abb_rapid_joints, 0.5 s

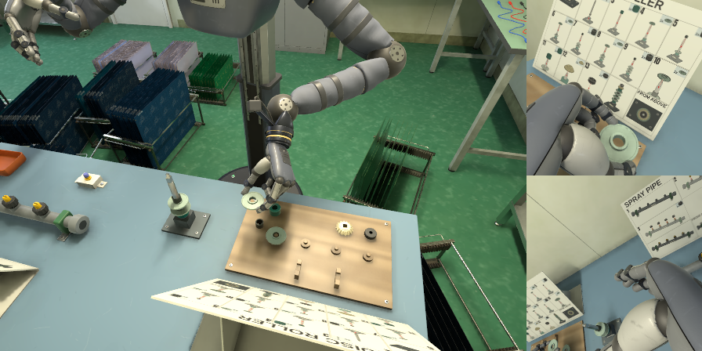R joints 46 41 -21 122 -110 78 -86, 510 -100 436, -1 90 -44, 93 -15 -33, 96, tips 15 -12 123, 21 106 124, 4 106 125, -13 107 122, -28 104 102. L joints -14 55 -15 121 -9 -57 133, 491 361 140, 67 -32 -67, -44 -90 0, 32, tips 15 -12 124, 15 -72 125, 7 -45 63, -10 -42 56, -22 -41 51. Torso joints 852. Base. Camera 840 617 676, -57 -38 -73, -51 86 -4
T_ROB_R: MoveAbsJ [45.7,41.4,-21.3,122.2,-109.8,77.7,-85.6], vmax, fine, tool0;
T_ROB_R: g_MoveTo 96.0;
T_ROB_R: Set_thumb [14.9,-12.1,123.1];
T_ROB_R: Set_index [21.1,105.7,124.2];
T_ROB_R: Set_middle [3.9,106.3,125.3];
T_ROB_R: Set_ring [-12.6,106.7,121.6];
T_ROB_R: Set_little [-28.2,104.4,102.2];
T_ROB_L: MoveAbsJ [-13.8,54.6,-14.7,121.3,-8.7,-57.1,133.3], vmax, fine, tool0;
T_ROB_L: g_MoveTo 31.6;
T_ROB_L: Set_thumb [15.2,-11.9,124.5];
T_ROB_L: Set_index [14.8,-72.5,125.0];
T_ROB_L: Set_middle [6.6,-44.6,62.9];
T_ROB_L: Set_ring [-10.2,-42.1,56.3];
T_ROB_L: Set_little [-21.7,-41.1,51.0];
Set_torso [852.0];
Set_base [0.0,0.0,0.0];

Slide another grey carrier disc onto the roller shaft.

T_ROB_R: MoveAbsJ [45.8,41.4,-21.3,122.1,-109.7,77.8,-85.6], vmax, fine, tool0;
T_ROB_L: MoveAbsJ [3.8,50.1,-24.7,127.3,0.0,-66.1,120.2], vmax, fine, tool0;
T_ROB_L: g_MoveTo 16.1;
T_ROB_L: Set_thumb [17.1,-30.9,121.5];
T_ROB_L: Set_index [17.6,-55.1,121.2];
T_ROB_L: Set_middle [6.6,-44.6,62.8];
T_ROB_L: Set_ring [-10.1,-43.6,55.6];
T_ROB_L: Set_little [-21.5,-41.7,50.3];
Set_base [-0.2,0.0,0.0];
